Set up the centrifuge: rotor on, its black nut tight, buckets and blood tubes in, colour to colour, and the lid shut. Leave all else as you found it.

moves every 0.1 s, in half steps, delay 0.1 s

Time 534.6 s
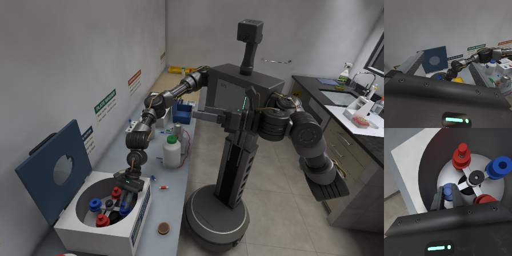C533 R438695380478581445407500537018e460622478 L511574386407507536536532587110e615616357

hold
hold
hold
R502500501
hold
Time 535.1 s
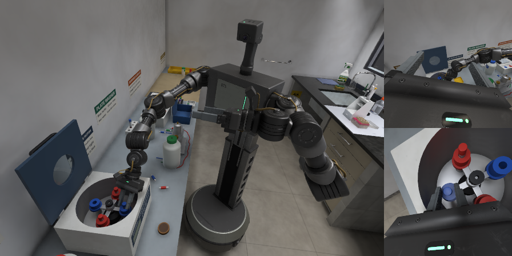C533 R438695380478581445407500537030e460622478 L511574386407507536536532587110e615616357

hold
hold
hold
hold
hold
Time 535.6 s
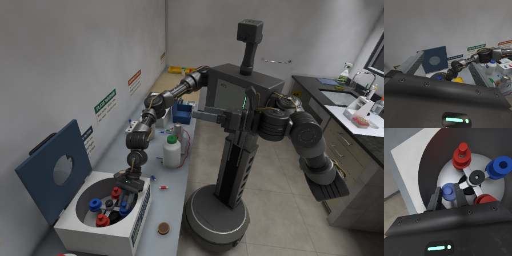C533 R438695380478581445407500537030e460622478 L511574386407507536536532587110e615616357

hold
hold
R500470500
R496442505500502500500
R484422527499512502500
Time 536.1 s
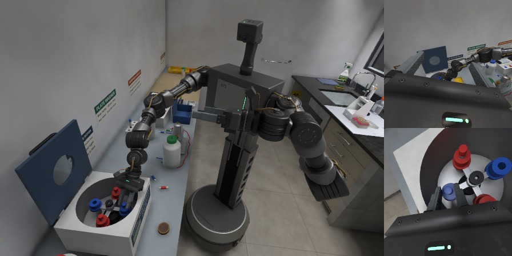C533 R438692380478581445407500537030e459622478 L511574386407507536536532587110e615616357

R471426556501524502500
R460444580501534502500
R455468591501540502500
R452486594501542502500
R451492596501542504500
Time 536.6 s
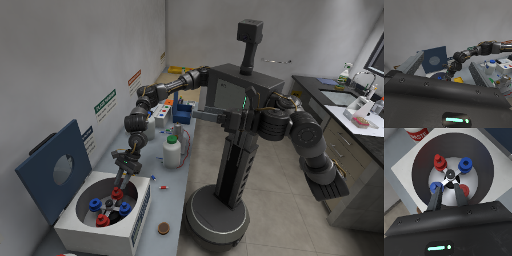C533 R429678399462580454421498562030e447614492 L511574386407507536536532587110e615616357

R451496596501540504500
R453500597501542504500
R453502599501542502500
R455502599501542502500
R457502598501542502500e484482527
